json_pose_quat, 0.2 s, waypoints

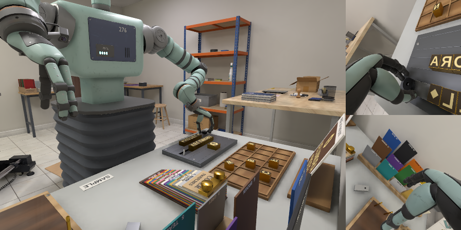R 381 -313 250, 0 0 -100, 100 0 0, 81, tips 13 -10 103, 18 89 104, 3 90 105. L 271 314 39, 0 0 -100, -58 -81 0, 31, tips 13 -17 104, 20 -62 105, 5 -61 106. Base. Camera 713 -421 303, -64 74 -22, 76 65 0
{"right": {"position": [0.381, -0.313, 0.250], "rotation": [0.000, 0.706, 0.708, 0.002], "gripper": 0.081, "thumb": [0.013, -0.010, 0.103], "index": [0.018, 0.089, 0.104], "middle": [0.003, 0.090, 0.105]}, "left": {"position": [0.271, 0.314, 0.039], "rotation": [0.001, 0.952, -0.306, -0.001], "gripper": 0.031, "thumb": [0.013, -0.017, 0.104], "index": [0.020, -0.062, 0.105], "middle": [0.005, -0.061, 0.106]}, "base": [0.000, 0.000, 0.000]}

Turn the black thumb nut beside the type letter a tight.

{"left": {"position": [0.270, 0.314, 0.038], "rotation": [-0.003, 0.953, -0.302, 0.001], "gripper": 0.029, "thumb": [0.013, -0.019, 0.104], "index": [0.020, -0.060, 0.105], "middle": [0.005, -0.059, 0.106]}, "base": [0.001, 0.000, 0.000]}
